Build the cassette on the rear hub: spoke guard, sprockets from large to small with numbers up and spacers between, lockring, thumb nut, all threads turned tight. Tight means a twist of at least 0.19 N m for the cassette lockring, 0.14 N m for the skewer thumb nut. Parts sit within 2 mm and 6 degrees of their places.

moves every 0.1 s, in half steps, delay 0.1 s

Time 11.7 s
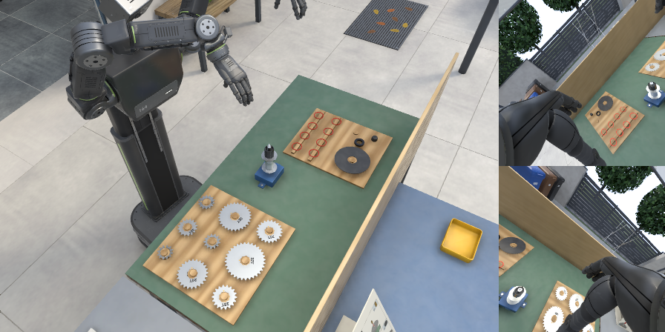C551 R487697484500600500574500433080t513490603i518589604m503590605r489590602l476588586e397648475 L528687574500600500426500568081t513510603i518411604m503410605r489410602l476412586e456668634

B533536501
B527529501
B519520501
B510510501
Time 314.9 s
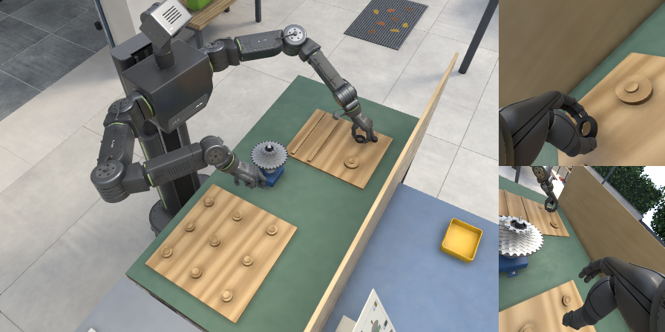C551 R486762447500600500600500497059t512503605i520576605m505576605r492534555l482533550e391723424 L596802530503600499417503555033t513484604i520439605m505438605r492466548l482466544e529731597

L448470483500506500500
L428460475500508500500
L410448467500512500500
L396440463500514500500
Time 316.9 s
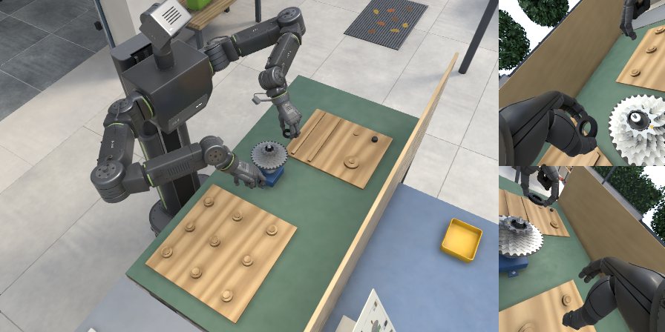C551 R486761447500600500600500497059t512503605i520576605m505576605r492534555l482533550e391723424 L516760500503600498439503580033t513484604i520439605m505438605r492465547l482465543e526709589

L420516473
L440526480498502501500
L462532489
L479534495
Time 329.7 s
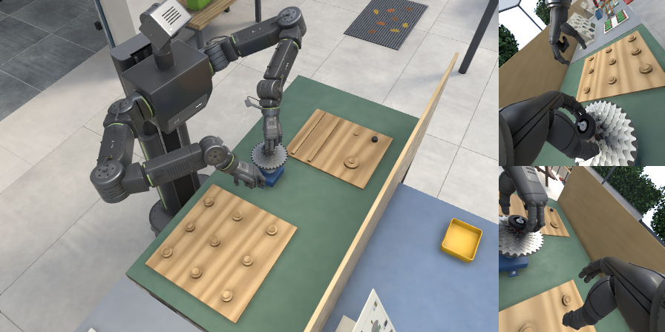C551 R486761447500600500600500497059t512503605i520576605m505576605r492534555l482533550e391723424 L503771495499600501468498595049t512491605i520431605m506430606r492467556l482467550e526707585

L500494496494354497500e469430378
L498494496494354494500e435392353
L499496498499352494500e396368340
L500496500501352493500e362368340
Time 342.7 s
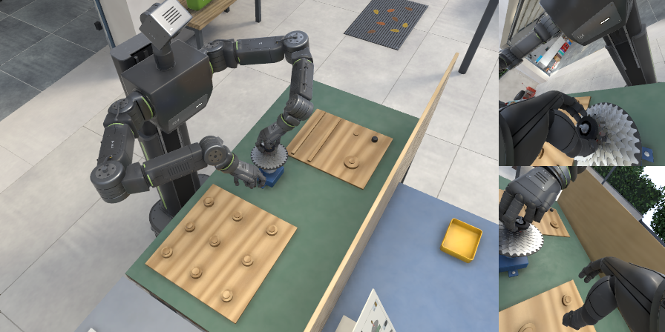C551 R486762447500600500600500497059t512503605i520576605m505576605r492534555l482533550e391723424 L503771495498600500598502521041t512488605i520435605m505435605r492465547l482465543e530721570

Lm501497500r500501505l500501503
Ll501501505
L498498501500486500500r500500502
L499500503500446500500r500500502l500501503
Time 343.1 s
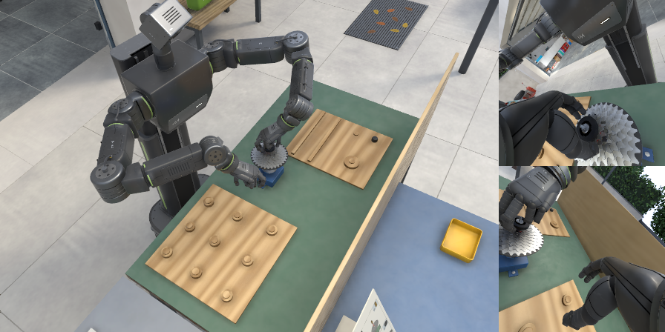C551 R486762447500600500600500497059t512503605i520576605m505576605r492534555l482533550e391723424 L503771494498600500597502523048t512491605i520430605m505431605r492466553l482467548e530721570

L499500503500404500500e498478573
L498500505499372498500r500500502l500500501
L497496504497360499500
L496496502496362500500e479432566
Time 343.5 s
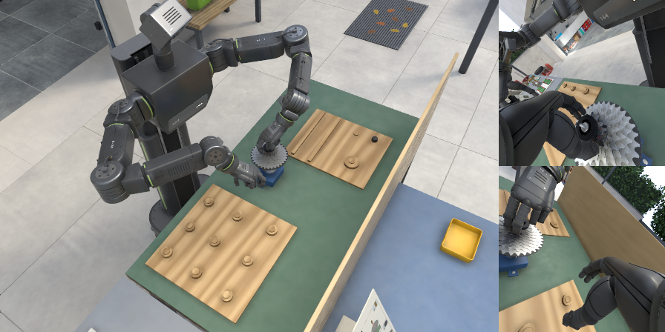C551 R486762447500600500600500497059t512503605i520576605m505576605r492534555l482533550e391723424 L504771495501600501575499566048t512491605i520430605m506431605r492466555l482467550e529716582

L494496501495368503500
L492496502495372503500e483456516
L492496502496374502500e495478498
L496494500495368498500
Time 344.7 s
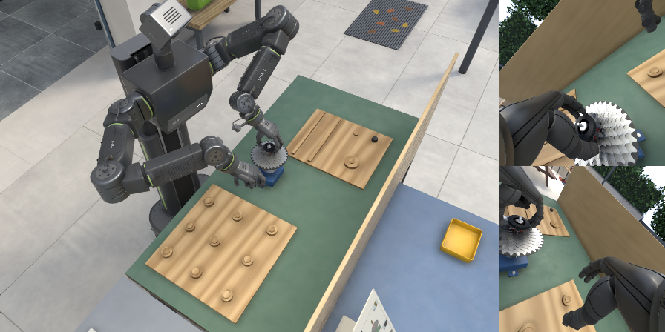C551 R486762447500600500600500497059t512503605i520576605m505576605r492534555l482533550e391723424 L503771494500600500401500514049t512491605i520430605m505430605r492466555l482467550e506683550

L502494504502348495500e390474391
L498494501501372497500
L497496499501416497500m501499500
hold
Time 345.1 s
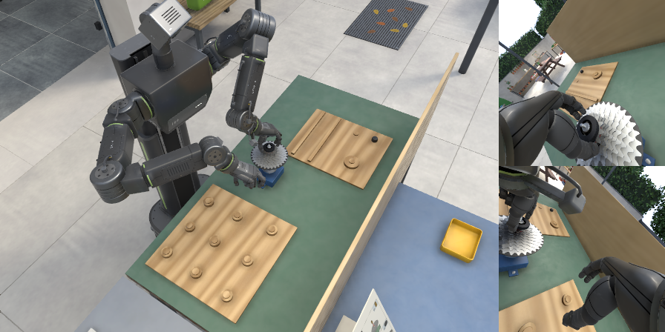C551 R486762447500600500600500497059t512503605i520576605m505576605r492534555l482533550e391723424 L503770494502600501422502437048t512491605i520430605m505431605r492466555l482467550e493680537

hold
hold
L497500504
hold
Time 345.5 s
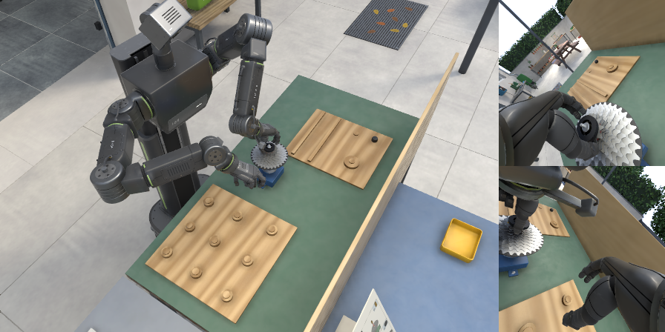C551 R486761447500600500600500497059t512503605i520576605m505576605r492534555l482533550e391723424 L503770494502600502427503432049t512491605i520430605m506430605r492466555l482467550e492681536

Lt500495500i500505500m500505500
hold
Lt500495500i500505500m500505500
Lt500496500i500505500m500505500
Lt500496500i500505500m500505500
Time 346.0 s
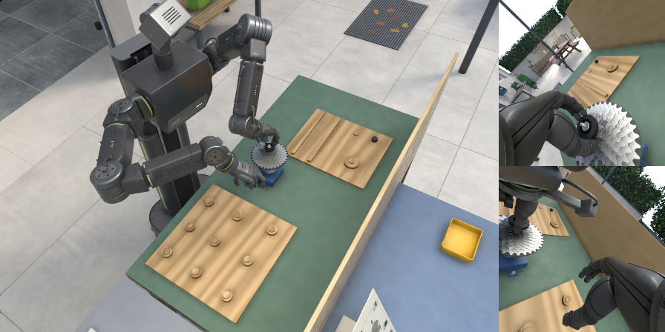C551 R486762447500600500600500497059t512503605i520576605m505576605r492534555l482533550e391723424 L503771494502600502427503432037t512486605i520436605m506436605r492466555l482467550e492681536

Lt500496500i499500500m499500500
Lt500497499i500502499m499502499
Lt501493499i500504499m500504499r500500499l500500499
L499500503t501489498i500507499m500507498r500500497l500500498
Lt501489498i499507499l501500498e496500497
L499500503500524500500t501488498i499507499m500507498r500500498l501500498
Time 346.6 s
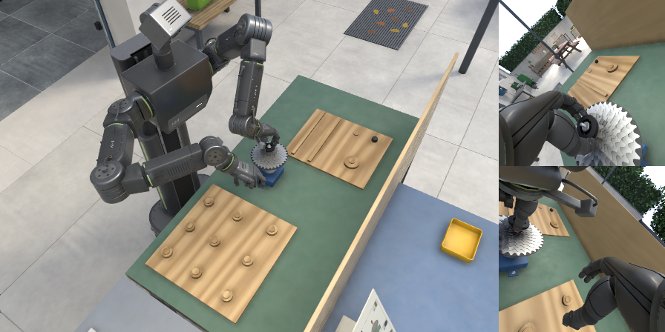C551 R486762447500600500600500497059t512503605i520576605m505576605r492534555l482533550e391723424 L503771494502600502427503432034t512484604i520437605m505437605r492466553l482467548e492681536

L501500502500568500500t501490498i499506499m500506498r500500498l501500498
L499498503500608500500t501492499m500505499r500500498l500500498
L499498503500634500500r500500498l500500498e542482575
L499498503501644502500t501490498r499500498l500500498e577504597
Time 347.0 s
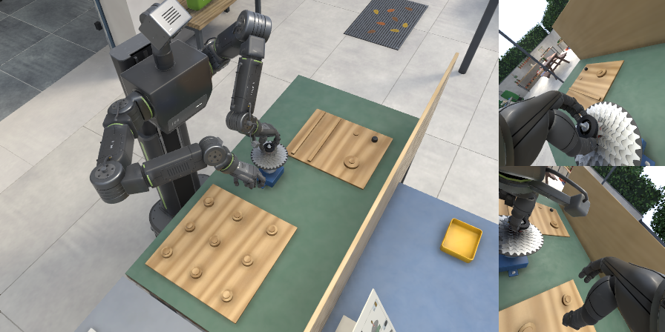C551 R485761447500600500600500497059t512503605i520576605m505576605r492534555l482533550e391723424 L503771494502600501407503463034t513484604i520437605m505438605r492467551l483467546e494677542

L498500501501648502500t500489498m500505499r499499498e600524615
L496500502499650503500t500487498i500506499l500499498e625562637
L494498501498650501500m500505499r500499499e639602655
L495498503496648502500t501488498r500499499e633636665
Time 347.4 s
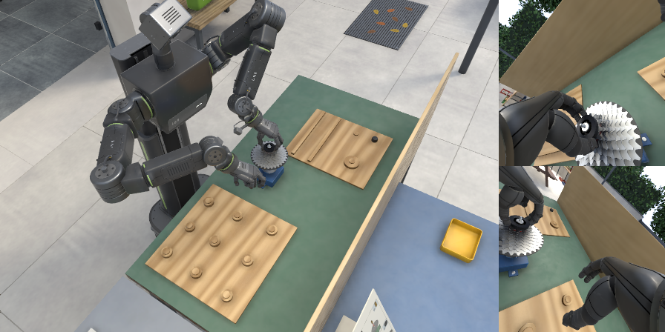C551 R486761447500600500600500497059t512503605i520576605m505576605r492534555l482533550e391723424 L503771494501600501409501542034t512484604i520437605m505437605r491466548l482466544e512684562

L497498504496648500500i499508499m500507498r500499499l500499499e598630654
L500500504497644499500e564614632
L499500503497638499500
L498500501496630502500e524568562
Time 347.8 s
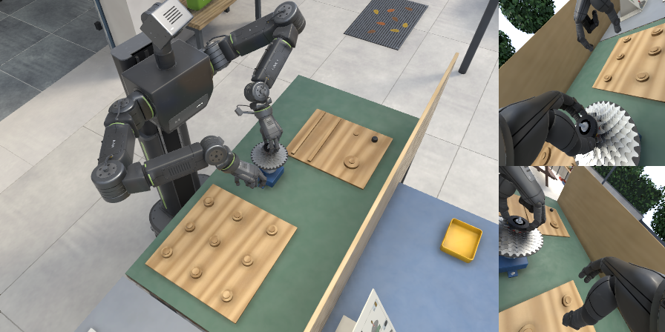C551 R486762447500600500600500497059t512503605i520576605m505576605r492534555l482533550e391723424 L503771495501600501467500594034t512483604i520436605m505437605r492465547l482465543e525702583

L498498501496626502500
L500500500496624505500
L500498500497628504500
L497498499498638505500
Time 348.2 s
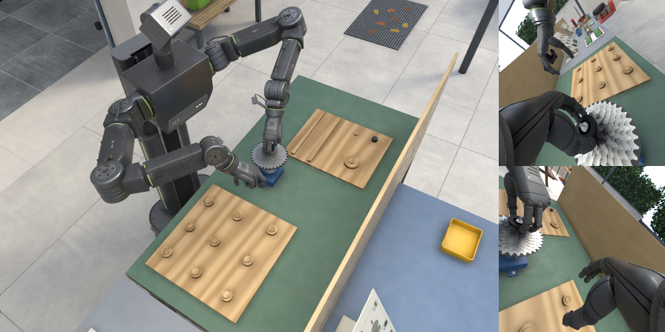C551 R486762447500600500600500497059t512503605i520576605m505576605r492534555l482533550e391723424 L504771495502600500535499594034t512483604i520436605m505437605r492465547l482465543e528712586

L496498500498646505500e518562420
L494498501499648507500
L495498503499618507500
L495498503499574507500
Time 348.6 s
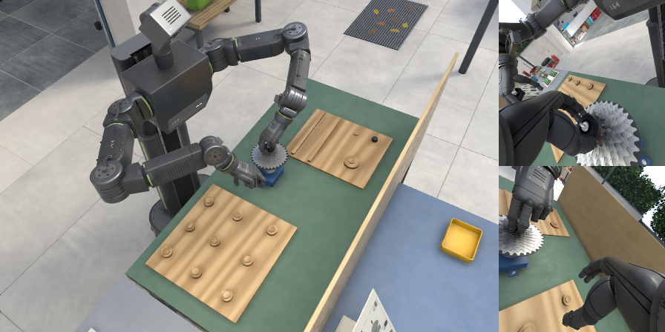C551 R486762447500600500600500497059t512503605i520576605m505576605r492534555l482533550e391723424 L504771494501600499590499543034t513483604i520437605m505437605r492465547l482465543e530721574

L495498503500536504500
hold
hold
hold
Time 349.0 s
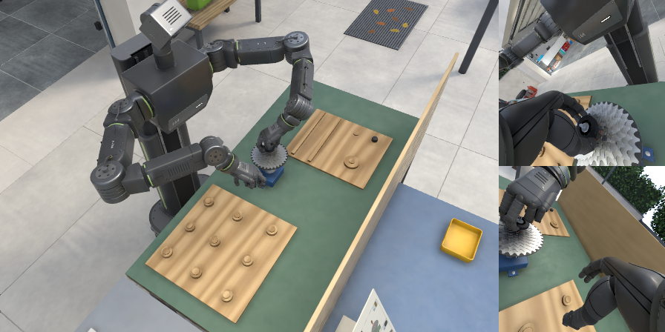C551 R486762447500600500600500497059t512503605i520576605m505576605r492534555l482533550e391723424 L504771494498600499598502522034t512484604i520438605m505438605r492465547l482465543e530722571

hold
hold
Lt500490498i500505499m501504499r500499500
Lt500496500i500502500m500502500
Lt500501500i500499500m500499500r500501500
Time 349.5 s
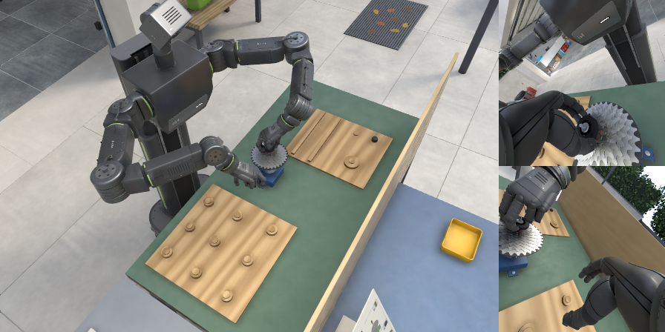C551 R486762447500600500600500497059t512503605i520576605m505576605r492534555l482533550e391723424 L504771494498600499598502521034t512485604i520438605m505438605r492464547l482465543e530722570

Lr500501500
Lt501501500i500498500m500498500
Lt501502500i500497500m500497500
Lt501505500i500495500m500495500r500500501l500500501
Li500495500m500495500r500500503l500501503
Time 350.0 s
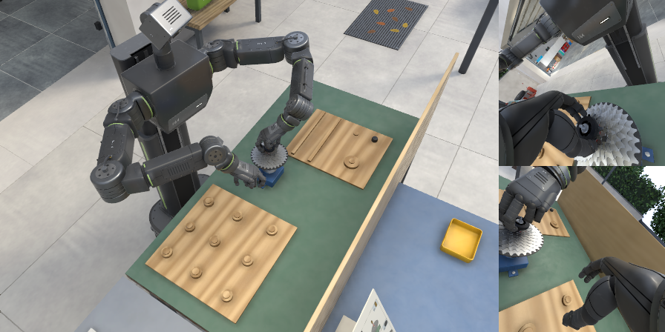C551 R486762447500600500600500497059t512503605i520576605m505576605r492534555l482533550e391723424 L503771495498600500598502521044t512490605i520433605m505433605r492465548l482465543e530722570

Lr500501503l501502503
Lt500501500r500501506l501501504
L498498501500496500500r500501504l500500503
L498498501500460500500r500500503l500500503e500488530
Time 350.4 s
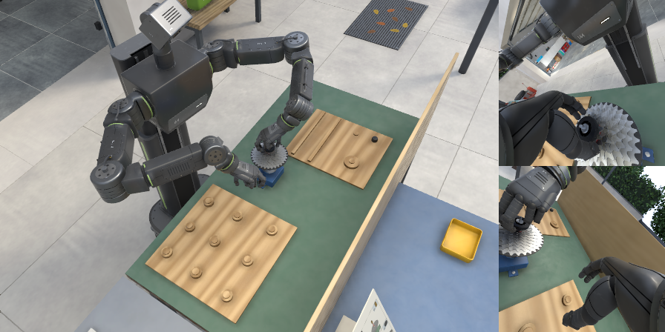C551 R486762447500600500600500497059t512503605i520576605m505576605r492534555l482533550e391723424 L503771494498600500598502522048t512492605i520431605m505431605r492466553l482467547e530722570

L499500503502414499500r500500502
L499498503499378498500e494466587
L498498505499360498500l500500501
L497496504496360500500e480434572
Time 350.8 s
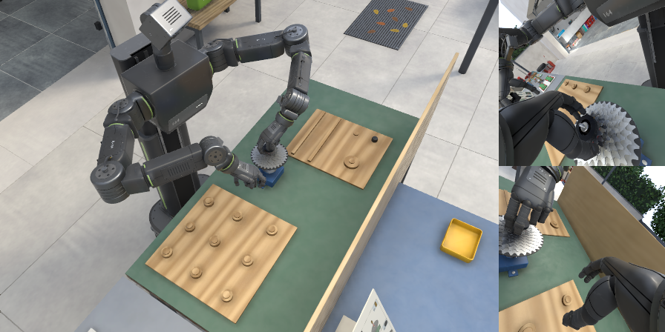C551 R486761447500600500600500497059t512503605i520576605m505576605r492534555l482533550e391723424 L504771495501600501572499569048t512492605i520430605m505431605r492466555l482467549e530717581

L495496503495366503500m501500500
L492496502495372503500e481446524
L492496502496374502500e492476502
L495496498496370500500
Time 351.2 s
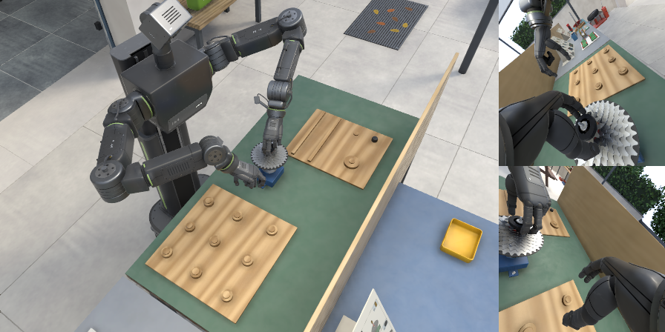C551 R486762447500600500600500497059t512503605i520576605m505576605r492534555l482533550e391723424 L503771495500600501509499600049t512492605i520430605m506429605r492466555l482467550e527708587

L498496496495362498500
L500496496494354497500e490464401
L498496496495350496500e469432369
L498496496497350495500i500501500m499501500e432392348
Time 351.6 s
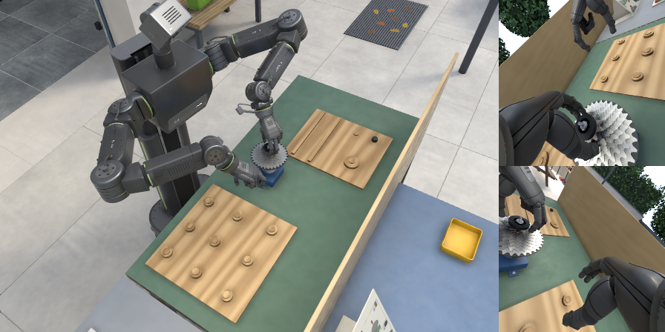C551 R486762447500600500600500497059t512503605i520576605m505576605r492534555l482533550e391723424 L503771495499600500437499578049t512492605i520430605m506430605r492466555l482467550e526704576

L499496498499350494500m499501500e394370339
L499496503501348493500e363370342
L502494504501348493500e351394353
L503494505501346493500e358426370
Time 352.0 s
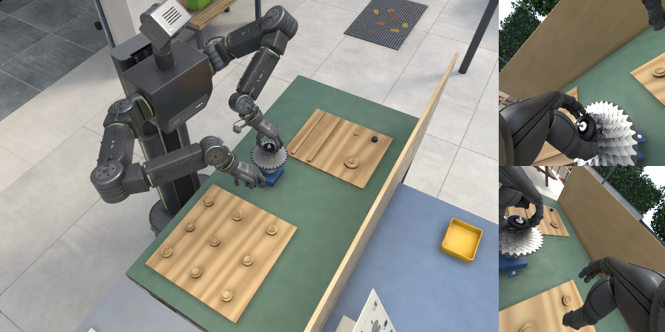C551 R486761447500600500600500497059t512503605i520576605m505576605r492534555l482533550e391723424 L503771494500600500400500508049t512492605i520431605m505430605r492466555l482467550e508684552

L502494504502348495500e376462387
L498496501501362497500
L496496500501402497500e453506441
hold
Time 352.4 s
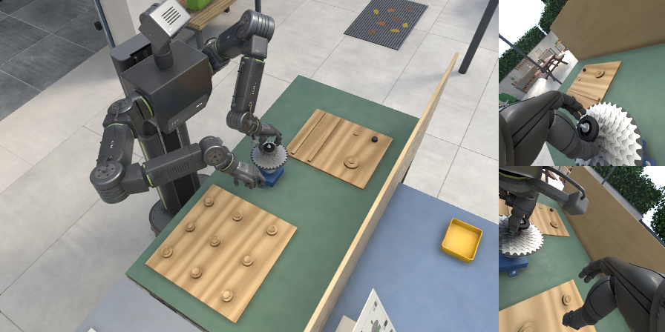C551 R486762447500600500600500497059t512503605i520576605m505576605r492534555l482533550e391723424 L504771494502600501424502435048t512492605i520431605m505431605r492466555l482467550e493680537

L496498502500478500500
hold
hold
hold
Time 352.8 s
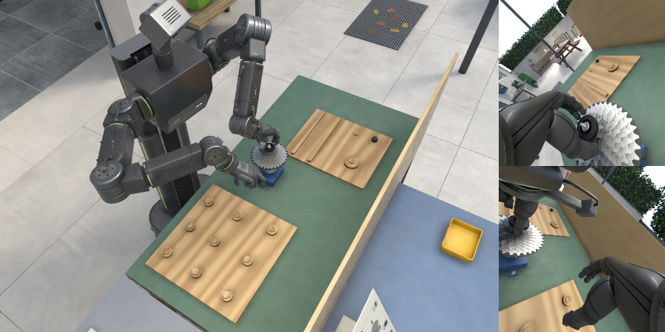C551 R486761447500600500600500497059t512503605i520576605m505576605r492534555l482533550e391723424 L503771494502600502428502431048t512492605i520431605m505431605r492466555l482467550e492680536

Lt500496500i500504500m500504500
Lt500495500i500505500m500505500
Li500505500m500505500
L500500504t500496500i500505500m500505500
Lt500496500i500501500m500505500
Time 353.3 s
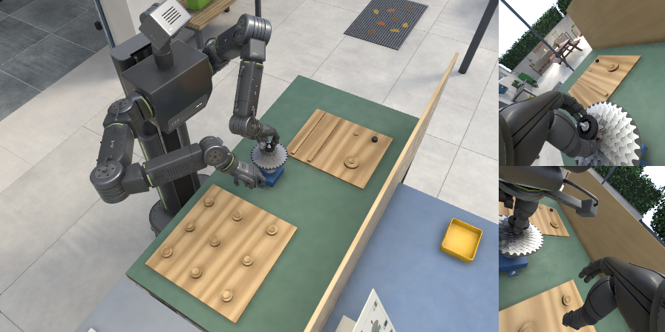C551 R486762447500600500600500497059t512503605i520576605m505576605r492534555l482533550e391723424 L503771494502600502428502431039t513487605i520435605m505436605r492466555l482467550e492680536

Lt500496500m501500500
Lt500499500i500502500m500501500
Lt500495499i499505499m500503499r500500499
Lt501490498i499507499m500506498r500500498l500500498
Lt501488498i499507499m500507498r500500497l501500498
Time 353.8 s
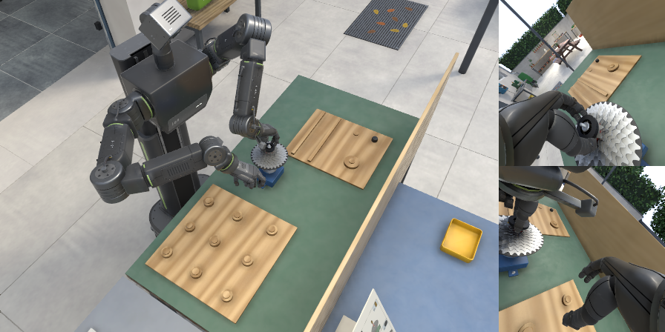C551 R486762447500600500600500497059t512503605i520576605m505576605r492534555l482533550e391723424 L503771494502600502428502431035t513484604i520437605m505437605r492466554l482467549e492680536

L499498503500514500500t500492499i500505499m500505499
L499498503500554500500t500493499m500504499r500500498l501500498
L499498503500598500500r500500498
L499498503500628500500r500500498l500500498e530478565
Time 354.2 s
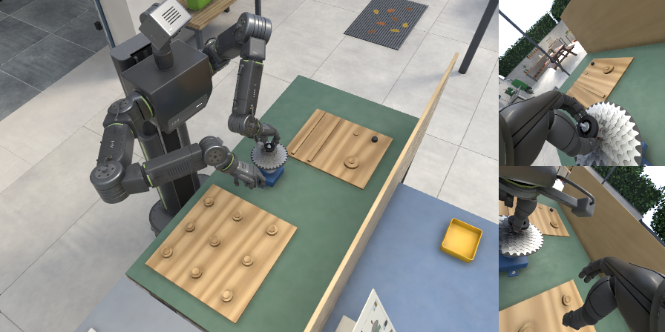C551 R486762447500600500600500497059t512503605i520576605m505576605r492534555l482533550e391723424 L504771494502600501414502449034t513485604i520438605m505438605r492466552l483467547e492679538

L497500504500642500500t500491499r500500498l500500498e569500590
L496500502500648500500t501490498m500505499r500500498e590516609
L496500502499650503500t501488498i499505499r500499498l500500498e617550630
L496498502498650501500i499506499e636590649
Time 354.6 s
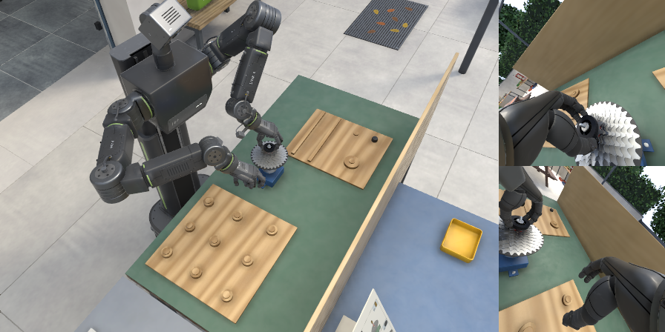C551 R486762447500600500600500497059t512503605i520576605m505576605r492534555l482533550e391723424 L504771494502600501403501525034t513484604i520438605m505438605r492466549l482467545e504680554

L496498502498650501500t500489498l500499499e634622662
L496498502497650499500m501507498r499499499e610632659
L497500504497646499500l500499499e575622641
L497500504497640499500
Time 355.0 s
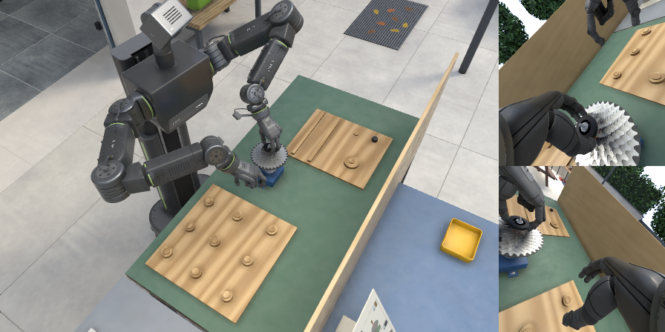C551 R486762447500600500600500497059t512503605i520576605m505576605r492534555l482533550e391723424 L503771495501600501452500588034t512483604i520437605m505437605r491465548l482466543e523697578

L499500503496632502500e525568573
L498500501496628502500t502491498i499507499m500507498r500499499
L500498500497624504500
L500498500497628504500
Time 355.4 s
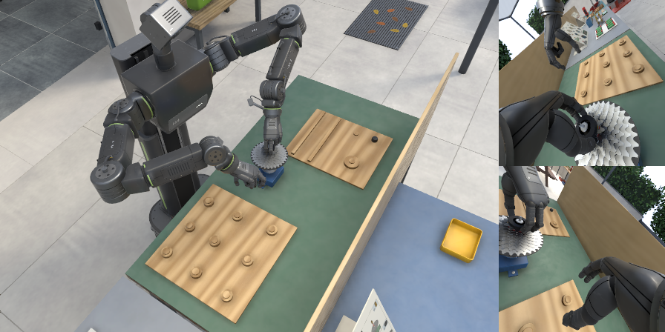C551 R486762447500600500600500497059t512503605i520576605m505576605r492534555l482533550e391723424 L504771495502600500522499598034t512484604i520437605m505437605r491464547l482465543e526708587

L498498501498636505500
L496498502498644505500
L496498502499650507500e514558404
L494498501499632507500
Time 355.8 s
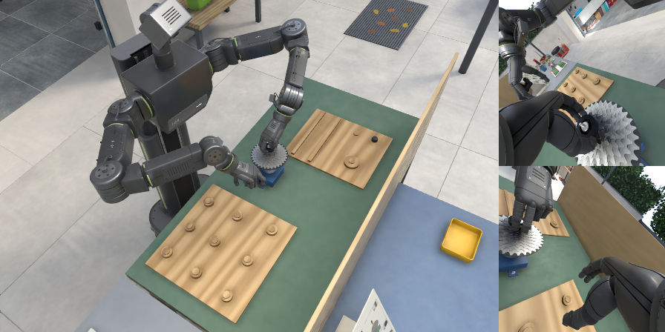C551 R486762447500600500600500497059t512503605i520576605m505576605r492534555l482533550e391723424 L504771494501600500588499548034t514483604i520437605m505437605r491464547l482465543e530719579

L494498501499590507500
L495498503
hold
Lt499489498m500505499
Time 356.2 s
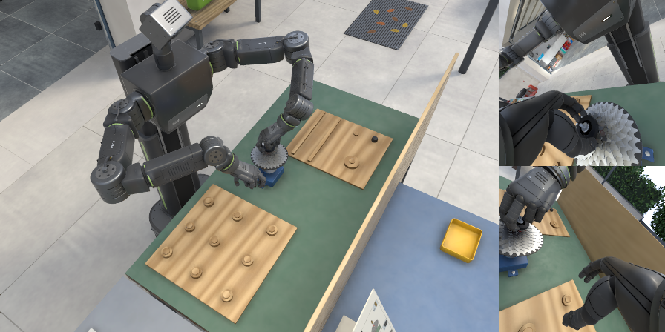C551 R486762447500600500600500497059t512503605i520576605m505576605r492534555l482533550e391723424 L504771494498600499598502522034t513484604i520438605m505438605r491464547l482465543e530722571

hold
hold
hold
Lt500494499i500503499m500503499
Lt500499500i500501500m500501500
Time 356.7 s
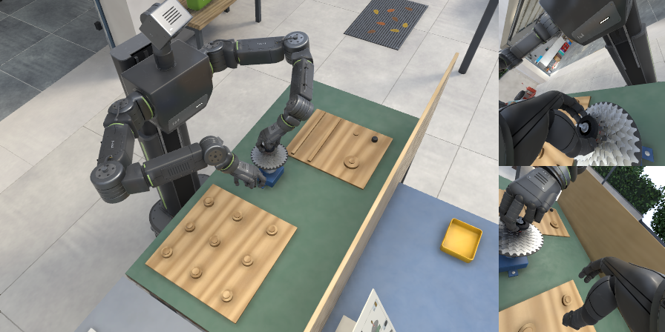C551 R486762447500600500600500497059t512503605i520576605m505576605r492534555l482533550e391723424 L504771494498600500598502521034t512484604i520438605m504438605r491464547l482465543e530722570

Lt500501500i500499500m500499500
Lt500501500i500498500m500498500
Lt500501500i500497500m500497500
Lt500502500i500497500m500497500
Lt501505500i500495500m500495500r500501502l500501502
Lt500504500m501496500r500502505l500501504
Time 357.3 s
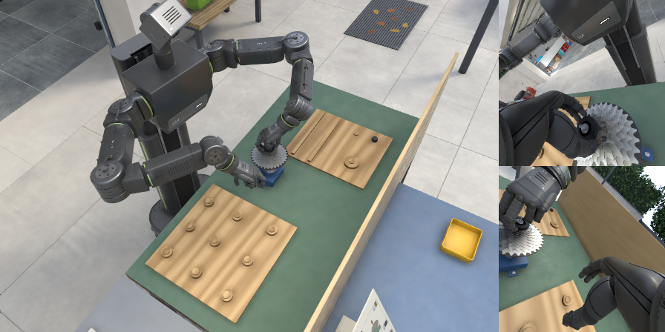C551 R486761447500600500600500497059t512503605i520576605m505576605r492534555l482533550e391723424 L503771495498600500598502521041t512488604i520434605m504434605r491464547l482465543e530722570

Lt500502500r500500504
Lr500500502
L498500501500480500500r500500502l501501503
L498500501500438500500e500486547
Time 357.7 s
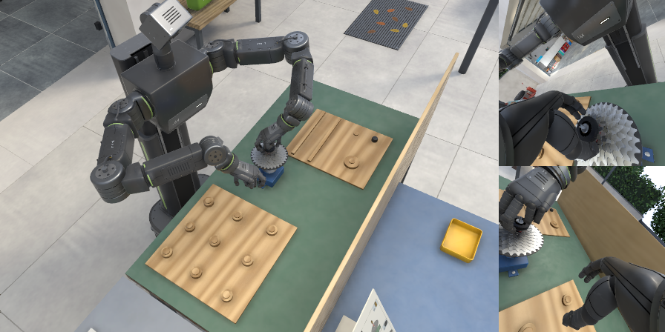C551 R486762447500600500600500497059t512503605i520576605m505576605r492534555l482533550e391723424 L503771494498600500598502521047t512491604i520431605m505431605r492465551l482466547e530722571

L499500503500396500500r500500502
L500498504499370498500r500500502l500500501e491458589
L497496504497360499500l500500501
L496496502496362500500
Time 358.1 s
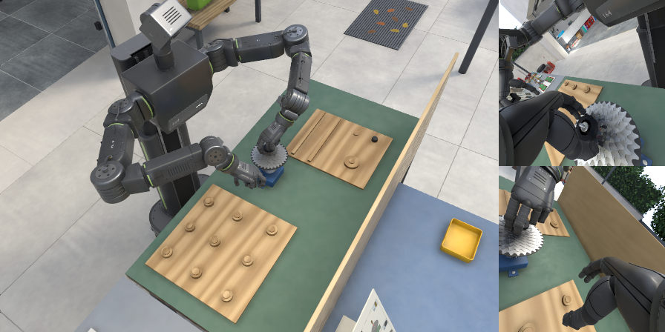C551 R486762447500600500600500497059t512503605i520576605m505576605r492534555l482533550e391723424 L504771495500600501573499568048t512491604i520431605m505431605r492466554l482467549e529716583

L494496501495368503500r500501501
L492496502496374502500e484452513
L494496501496378502500e495482491
L496494500495372498500
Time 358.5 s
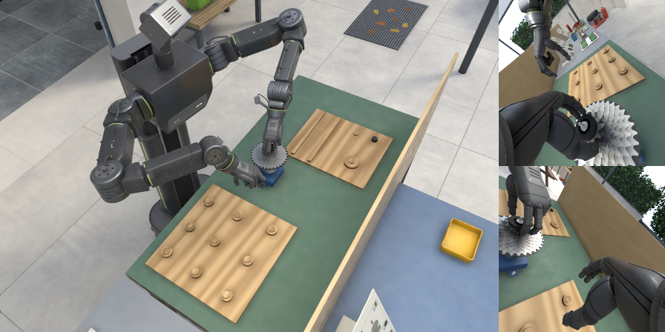C551 R486761447500600500600500497059t512503605i520576605m505576605r492534555l482533550e391723424 L503771495500600501502499600048t512491604i520431605m505430605r492467555l482467550e527708587

L499496498494364497500
L501494497494388497500
L501496497494428497500
hold
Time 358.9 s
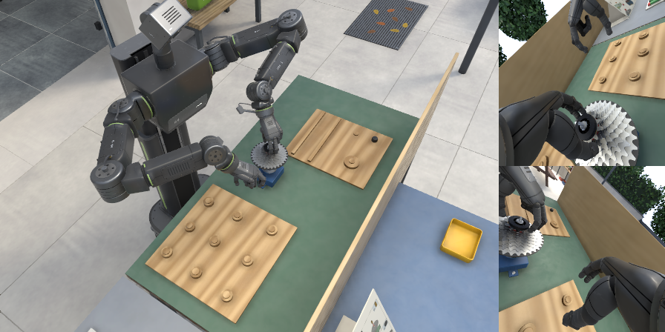C551 R486762447500600500600500497059t512503605i520576605m505576605r492534555l482533550e391723424 L503771495500600500447501585048t512491604i520431605m505430605r492467555l482467550e527706578

hold
hold
hold
Lt500498500i500501500m500501500
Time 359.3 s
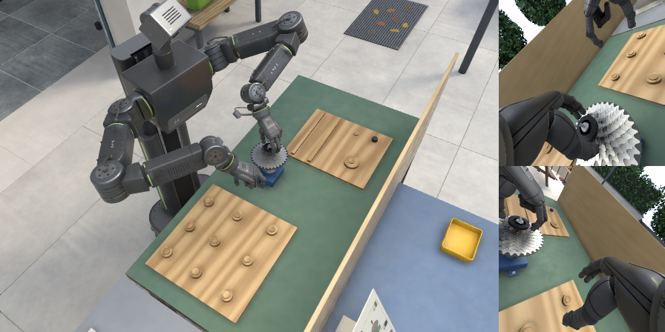C551 R486761447500600500600500497059t512503605i520576605m505576605r492534555l482533550e391723424 L504771495502600499439502579048t512491604i520431605m505431605r492467555l482467550e526706577

Lt500494500i500505500m500505500
hold
Lt500495500i500505500m500505500
Lt500496500i500505500m500505500
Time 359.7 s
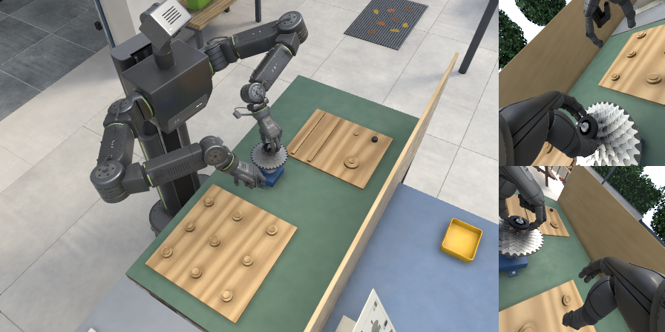C551 R486762447500600500600500497059t512503605i520576605m505576605r492534555l482533550e391723424 L503771494502600499439502579037t512485604i520436605m505436605r492467555l482467550e526706577

Lm500505500
Lt500498500i500501500m500501500
Lt501493499i499502500m500502499r500499499l500499499
L496498502500502500500t501488498i499504499m500505498r500500497l501500498
L496500502500532500500i499505499l501500498e502506526
L496500502501576502500t501489498i500507499m500507498r500500498l501500498
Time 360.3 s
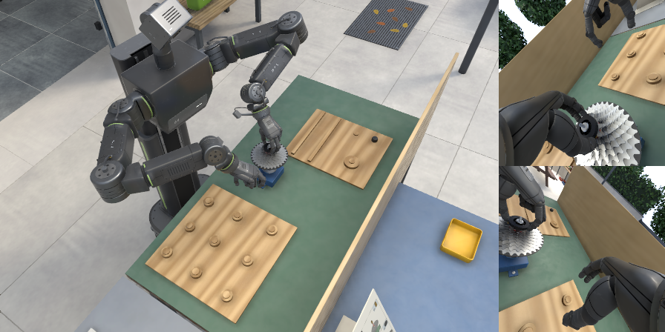C551 R486762447500600500600500497059t512503605i520576605m505576605r492534555l482533550e391723424 L503771494501600499442502582034t513484604i519437605m505437605r492466553l483467548e526706577

L497500504501610502500r500500498l500500498e502518572
L500500504500628500500r500500498l500500498
L499498503496632502500r500500498l500500498e506536537
L498498501496632502500e516564514
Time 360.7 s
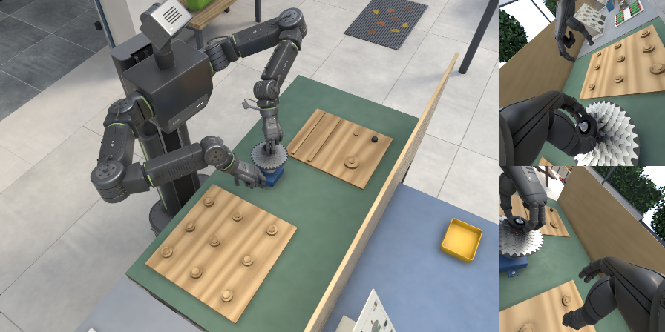C551 R486762447500600500600500497059t512503605i520576605m505576605r492534555l482533550e391723424 L503771495501600501501499600034t513482604i520437605m505436605r492467551l482467546e527709587

L500498500495634503500t500490498m500508498r500500498l500499498
L498500501496640505500
L498498501497646504500e517558430
L496498500498648505500i499507499r500499499l500499499e509536402
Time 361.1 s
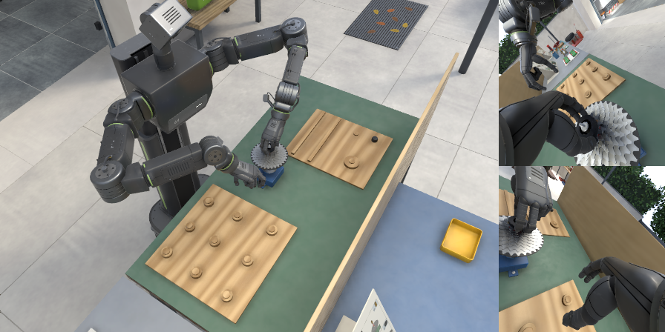C551 R486761447500600500600500497059t512503605i520576605m505576605r492534555l482533550e391723424 L504771495501600500568499573034t513483604i520437605m505437605r492467549l482466544e530720583

L496498500498634505500
L496498500498592505500
hold
Lm501506499r500499499
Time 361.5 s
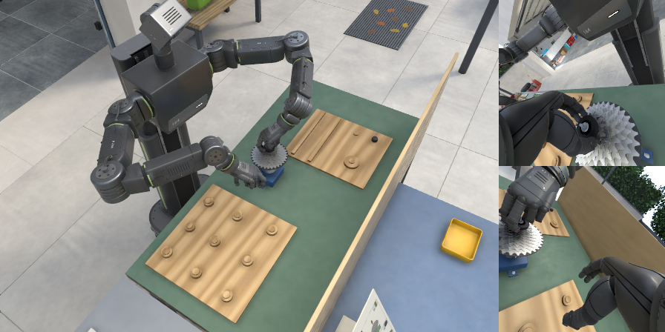C551 R486762447500600500600500497059t512503605i520576605m505576605r492534555l482533550e391723424 L504771494498600499597502525034t514484604i520438605m505438605r492466548l482465543e530723571

L496498505500508500500
hold
L496498502
hold
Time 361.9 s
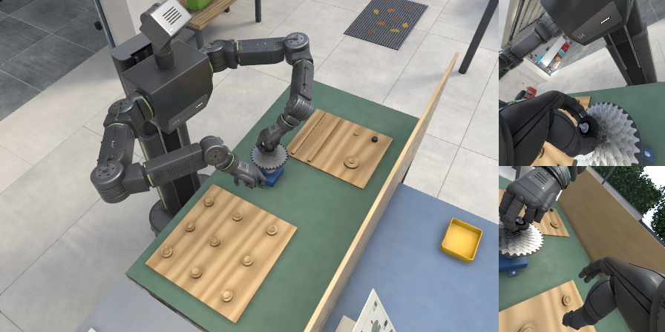C551 R486762447500600500600500497059t512503605i520576605m505576605r492534555l482533550e391723424 L504771494498600499598502521034t513484604i520438605m505438605r492465547l482465543e530723571

Lt499493499i500503499m500503499r500499500
Lt500499500i500501500m500501500r500499500
Lt500501500i500499500m500499500r500501500
Lt500501500i500498500m500498500r500501500
Lt500501500i500497500m500497500
Lt500502500i500497500m500497500
